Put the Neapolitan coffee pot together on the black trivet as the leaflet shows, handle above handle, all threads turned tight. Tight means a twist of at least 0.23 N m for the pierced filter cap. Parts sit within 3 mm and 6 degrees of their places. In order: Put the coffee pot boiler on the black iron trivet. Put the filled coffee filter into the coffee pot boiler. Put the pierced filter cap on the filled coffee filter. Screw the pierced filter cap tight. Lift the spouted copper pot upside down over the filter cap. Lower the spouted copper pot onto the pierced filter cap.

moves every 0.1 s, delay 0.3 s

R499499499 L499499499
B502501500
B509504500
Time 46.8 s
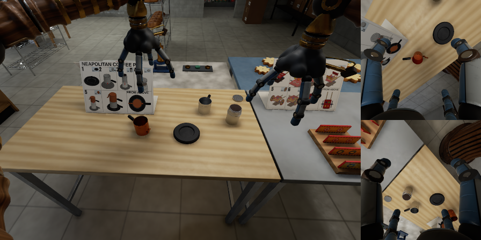C546 R590589363500600500400500505196t500390679i609500679m500609679r391500679e657534284 L466589405500600500600500495195t500610679i610500679m500390679r390500679e391534334

B517508500
B525512500
B531516500
B536518500
B539519500
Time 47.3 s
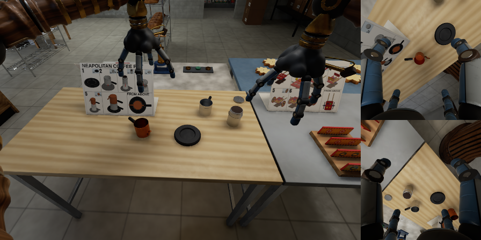C545 R590589363500600500400500505196t500390679i609500679m500609679r391500679e657534284 L466589406500600500600500495195t500610679i610500679m500390679r390500679e391534334

B540520500
B539520499
B537518500
B532515500
B526513500
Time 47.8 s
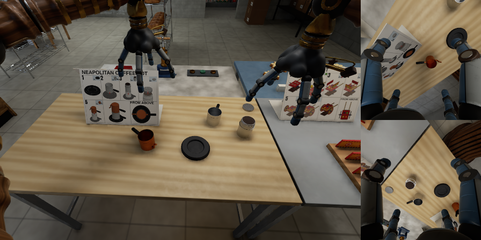C546 R590589363500600500400500505196t500390679i609500679m500609679r391500679e657534284 L466589405500600500600500495195t500610679i610500679m500390679r390500679e391534334

B519509500
L500498496 B510505500
hold
hold
hold
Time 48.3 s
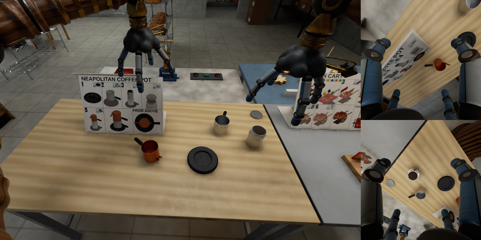C546 R590589362500600500400500505196t500390679i609500679m500609679r391500679e658534282 L466589404500600500600500495195t500610679i610500679m500390679r390500679e391533332

hold
hold
hold
hold
hold
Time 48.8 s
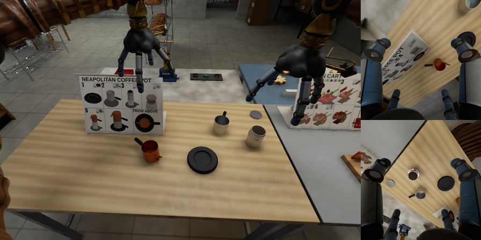C546 R590589363500600500400500505196t500390679i609500679m500609679r391500679e657534284 L466589405500600500600500495195t500610679i610500679m500390679r390500679e391534334

hold
hold
R496504502500503500500t500505500i495500500m500495500r505500500 Lt500495500i495500500m500505500r505500500
R493509506500506500500t500510500i490500500m500490500r510500500 Lt500489500i489500500m500511500r511500500
R487517512500511500500t500511500i489500500m500489500r511500500 Lt500488500i488500500m500512500r512500500
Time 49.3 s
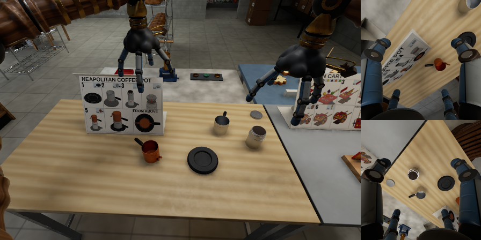C546 R590589363500600500400500505196t500390679i609500679m500609679r391500679e657534284 L466589405500600500600500495195t500610679i610500679m500390679r390500679e391534334

R482525518500516500500t500509500i489500500m500489500r511500500 Lt500491500i489500500m500511500r511500500
R478533523501520500500t500507500i489500500m500489500r511500500e484507530 Lt500494500i489500500m500511500r511500500
R475537526501523500500t500506500i489500500m500489500r511500500e482509532 Lt500495500i489500500m500511500r511500500
R474538526501524500500t500505500i489500500m500489500r511500500e480512534 Lt500495500i489500500m500511500r511500500
R474538526501524500500t500506500i489500500m500489500r511500500e479516534 Lt500493500i489500500m500511500r511500500
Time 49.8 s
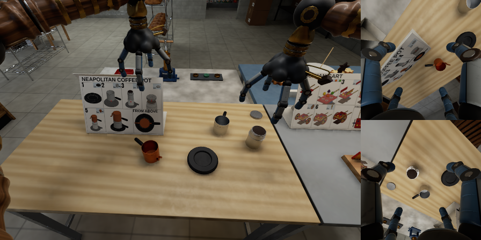C546 R584598370500600499403500525173t500403679i596500679m500596679r404500679e654536291 L466589405500600500600500495172t500596679i596500679m500404679r404500679e391534334

R474538526501524500500t500507500i489500500m500489500r511500500e477517534 Lt500492500i489500500m500511500r511500500
R474538527501524500500t500508500i489500500m500489500r511500500e476518533 Lt500492500i488500500m500512500r512500500
R474538527501524500500t500509500i489500500m500489500r511500500e475520532 Lt500491500i488500500m500512500r512500500
R475538526502524500500t500509500i489500500m500489500r511500500e474523531 Lt500491500i488500500m500512500r512500500
R477534524502521500500t500509500i488500500m500488500r512500500e475521527 Lt500491500i488500500m500512500r512500500
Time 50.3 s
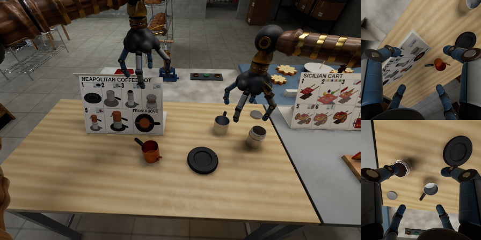C546 R570620385500600499425501566147t500413679i579500679m500579679r421500679e644542308 L466589405500600500600500495146t500586679i579500679m500421679r421500679e391534334

R480529520502518500500t500509500i489500500m500489500r511500500e477519523 Lt500491500i490500500m500510500r510500500
R486520514501513500500t500509500i495500500m500495500r505500500e483515516 Lt500491500i495500500m500505500r505500500
R492511508501508500500t500511500i496500500m500496500r504500500e489510510 Lt500489500i496500500m500504500r504500500
R497504502t500502500e494504505 Lt500489500
R499501499t500505499i488500498m500488498r512500498e498504502 Lt500495499i489500498m500511498r511500498
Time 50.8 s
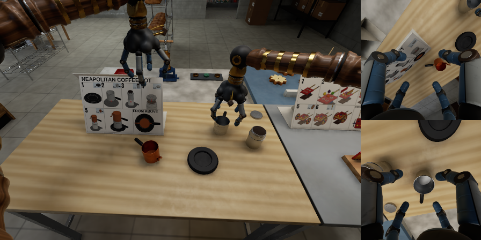C546 R558639398500600499457501590117t500427679i563500679m500563679r437500679e631552322 L466589405500600500600500495115t500573679i562500679m500438679r438500679e391533333

Rt500502500i499500500m500499500r501500500e498504502 Lt500499500i499500500m500501500r501500500
Rt500505500i501500500m500501500r499500500 Lt500498500
Ri501500500m500501500r499500500
Rt500503500i503500500m500503500r497500500
L500499498
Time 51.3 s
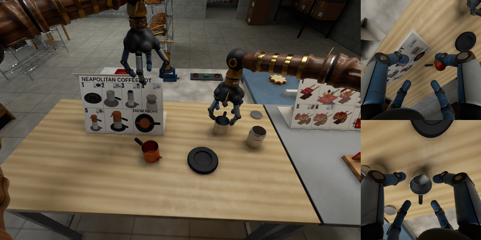C546 R557641399500600500461500592103t500436679i558500679m500558679r442500679e628554325 L466589405500600500600500495100t500562679i557500679m500443679r443500679e391533334

R500498498 L500498497
hold
hold
hold
R500503499t500503500i497500500m500497500r503500500
